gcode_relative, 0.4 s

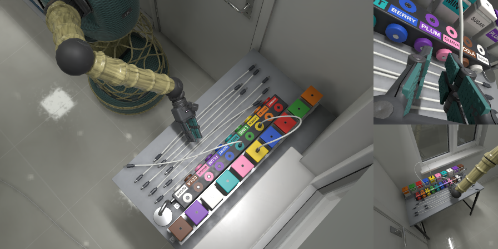R 808 -217 112, 80 -32 -51, -16 -93 33, 22. Base. Camera 1115 -548 1630, -23 22 -95, 74 67 -2

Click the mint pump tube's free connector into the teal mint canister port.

G91 G1 X-53.4 Y-72.6 Z-0.2 A0.9 B21.7 C3.0 S22.2
